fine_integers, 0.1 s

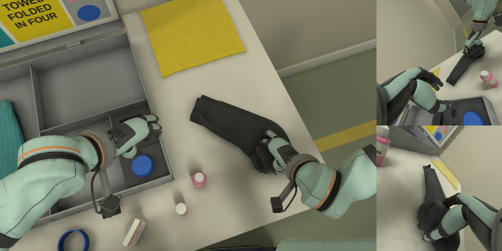R 448 -25 16, 9 2 -100, 96 26 10, 63, tips 13 4 106, 18 77 107, 3 82 105. L 454 241 163, 11 -10 -99, -73 67 -15, 35, tips 12 -15 104, 18 -63 106, 3 -63 105. Base. Camera 283 148 666, 37 2 -93, -6 -100 -5
44825,-2542,1622,18752,24428,1154,6280,1275,391,10611,1776,7689,10722,336,8173,10537,45396,24119,16297,-12325,28181,-2079,3500,1236,-1548,10434,1795,-6317,10551,349,-6301,10506,0,0,0

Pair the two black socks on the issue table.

45150,-2477,1573,18748,24417,1180,5326,1283,1168,10617,1777,7428,10715,336,7888,10537,45434,24118,16273,-12346,28180,-2071,3500,1236,-1548,10434,1795,-6317,10551,349,-6300,10506,20,10,2
